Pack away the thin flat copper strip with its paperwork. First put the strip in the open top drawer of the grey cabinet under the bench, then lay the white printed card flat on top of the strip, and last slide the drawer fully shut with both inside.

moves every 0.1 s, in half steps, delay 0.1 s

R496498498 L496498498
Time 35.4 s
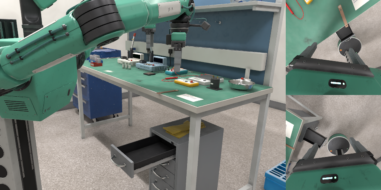C516 R531535463500600500482500402110e472495392 L509527588500600500482500402110e436505634

R496494498 L496494498
R496484498e503488504 L496482498e503482499
R496468498e503472504 L498468499e503466499
R497454496e503460504 L496454498e503454499
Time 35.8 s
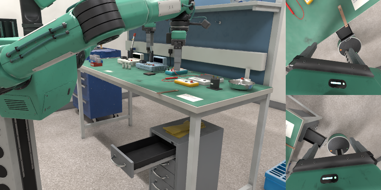C516 R531533463500600500482500402110e472494392 L509525588500600500482500402110e436504634

R497446496e502454505 L496446498e504450497
R498444499e501452507 L496442498e505446496
R498452499e502456505 L496450498e504450497
R496454498e503458504 L496454498e503452499
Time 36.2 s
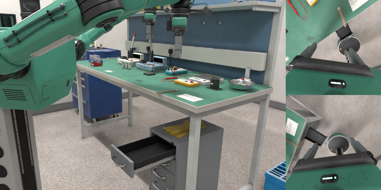C516 R531522463500600500482500402110e472484392 L509514588500600500482500402110e436494634

R496452498e503458504 L499452497e504452497
R496454498e503458504 L497454496e504454497
R496456498e503460504 L496456498e503454499
R496454498e503458504 L496454498e501454498
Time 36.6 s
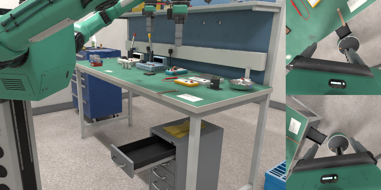C516 R531513463500600500482500402110e472475392 L509505588499600500482500402110e436484634

R496458498e503460504 L496458498e503456499
R496470498e504466502 L496468498e502464501
Le502480501
hold
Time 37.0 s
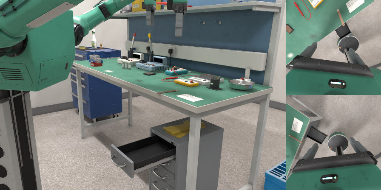C516 R531505463500600500482500402110e472466392 L509497588500600500482500402110e436475634

R499498497
hold
R496496498
L497498496501500498494
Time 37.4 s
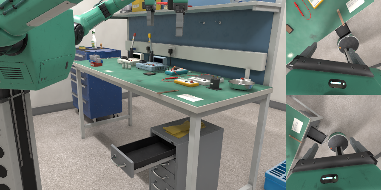C516 R531505463500600500482500402110e472465391 L509498588500600500482500402110e436475634

L505522491500494496500e508516502
L515550483500486491490e515536506
L527576478503480486500e519550507
L532590474502478483490e520552506
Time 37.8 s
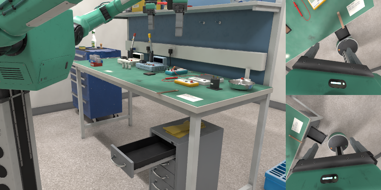C516 R531505463500600500482500402110e472466391 L512505586504600501489501401094e437479635

L533598470503476481500e518548505
L533596470503474481490e517536502
L533596472503474481500e516524499
L533596472501474480490e518516496
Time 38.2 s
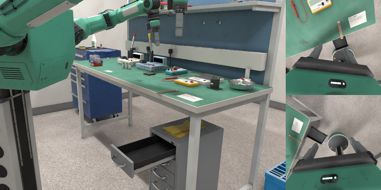C516 R531505463500600500482500402110e472465392 L519526580516599505507504400074e441489636

L533598470501474480500e527516491
L533598470503476481491
L533598472503476481500
L532598474500476482496e547512479
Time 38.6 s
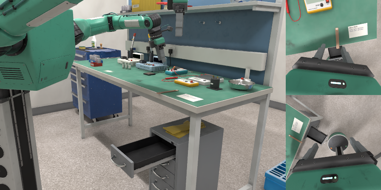C516 R531505463500600500482500402110e472466392 L528550574529595513529504404055e448492634

L528598476500476482500
L524598479502478483500
L518582482503482486500
L511562488501488489500
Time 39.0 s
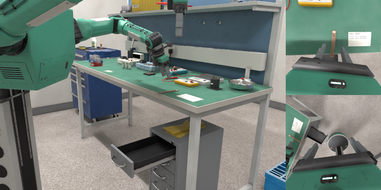C516 R531505463500600500482500402110e472465392 L533568570537591518543501410051e455495631

L505532494500494496500
hold
hold
L496496498
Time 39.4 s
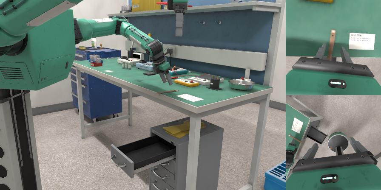C516 R531505463500600500482500402110e472465391 L534575569538590520546500411051e460496628

hold
L498498499
hold
L496496498
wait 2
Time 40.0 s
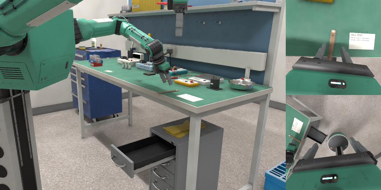C516 R531505463500600500482500402110e472465391 L534575569538590520546500411051e460496628

L498496499
hold
L499508502501498498496
L503530508
L507546513
L508548511e508528497
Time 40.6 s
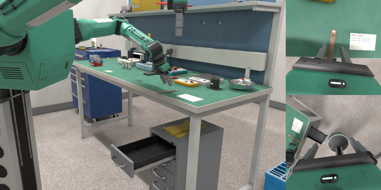C516 R531505463500600500482500402110e472465392 L534577570539590521547500412047e460497628

L504540506
L501530503
L498518499500500500497
hold
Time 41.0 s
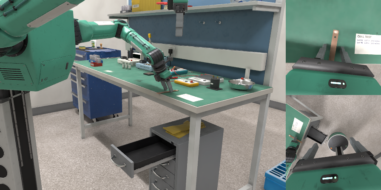C516 R531505464500600500482500402110e472466392 L536587572539590521547500412047e462501627

L496506498498500499460
L497506496497500501460
L500506496497500501474
hold
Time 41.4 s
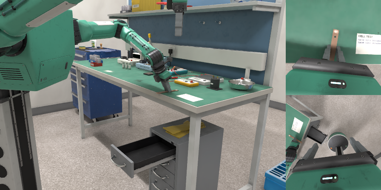C516 R531505464500600500482500402110e472466392 L536587572539590521547500412019e462502627

hold
hold
hold
L483482489
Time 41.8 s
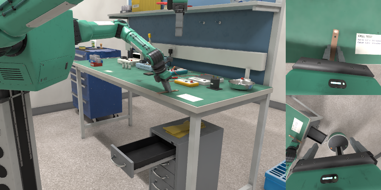C516 R531505463500600500482500402110e472466392 L536587572539590521547500412019e462502627

L462462478
L434460462
L409476449500498500500
L400490442
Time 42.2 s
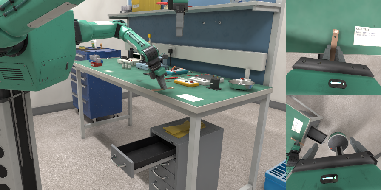C516 R531505463500600500482500402110e472466392 L524581565539590521548500412019e459501629

L400502440502496501500e526498484
R499500497 L407522445502496501500e536506478
L418546453500496500500e543514473
L447576473499496502500
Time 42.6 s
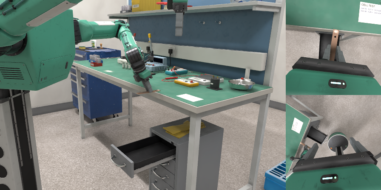C516 R531505463500600500482500402110e472465392 L506584555538590522550500413019e463502627

L478596491499496502500
L499608506500496500500e522560480
L510608512
L515608514498498499500
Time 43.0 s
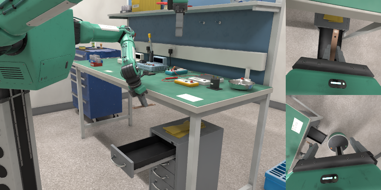C516 R531506463500600500482500402110e472465391 L503605554537590523552500415019e470511622

L515606514498496499500
L515606514500496500500e525546468
L515606514500498500500e527544465
L515606514500498500500e523550464
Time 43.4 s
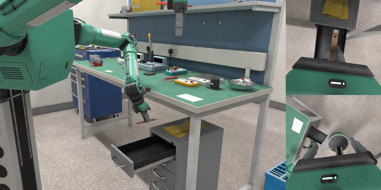C516 R531505463500600500482500402110e472465391 L507628557537590524554500416019e473522617

L513608514500496500500e511564470
L516606513e501572471
L515606514498498499500e501568467
L516604513498498499500e508562459
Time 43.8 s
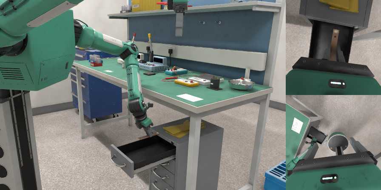C516 R531505463500600500482500402110e472466392 L510652561536590525556500417019e476535610

L514602512e509560455
L512584508
L508560506
L504530502
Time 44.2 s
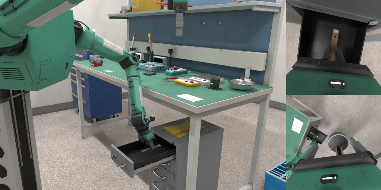C516 R531505463500600500482500402110e472466392 L514673563536590525556500417019e477547602

hold
hold
hold
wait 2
L496512503
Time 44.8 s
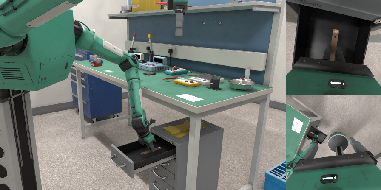C516 R531505463500600500482500402110e472466392 L514675563536590524556500417019e477550600

L495526506
L495528504
L497520501e504512484
L497514501
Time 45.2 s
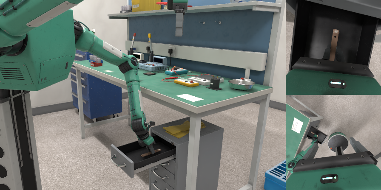C516 R531505463500600500482500402110e472466392 L514680564536590524556500417019e476553598

L498510499
L496506498
L498502499500500500521
hold
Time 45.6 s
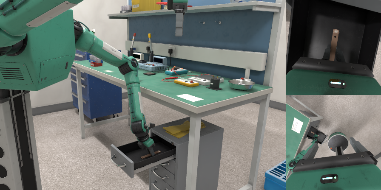C516 R531505463500600500482500402110e472466392 L513682565537590525556500417019e476554597

hold
hold
hold
L495502504
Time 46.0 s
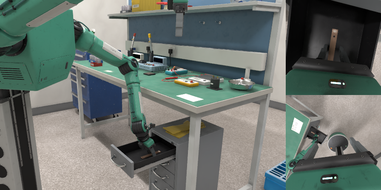C516 R531505463500600500482500402110e472466392 L514682564537590524556500417040e477554596

hold
hold
L493472501
L487440498498498499497
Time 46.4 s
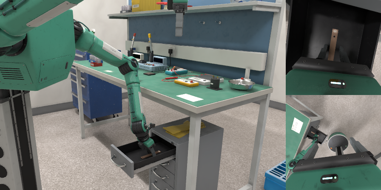C516 R531505463500600500482500402110e472466392 L513682564536590525556500417040e477554596

L491410486494490495500e497450541
L490400479491482491494e494450542
L495402475487476486500e489460539
L498412474484472483496e483470536
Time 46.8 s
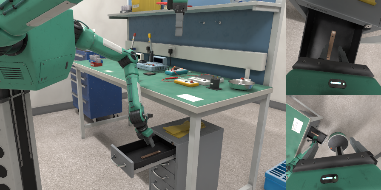C516 R531505463500600500482500402110e472465392 L512664561538589523563493423033e475545605

L500416473482470482500e483476529
L500416473482470482496e485478526
L499414475482470482500e485478524
L500412473482470482496e485484521
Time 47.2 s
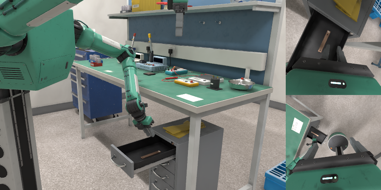C516 R531505463500600500482500402110e472465392 L512646556545587521576475440025e472539612

L502408470482470482500e476498521
L505406469482470482496e473508518
L509400469484472483500e471514517
L514396469484472483495e472522510
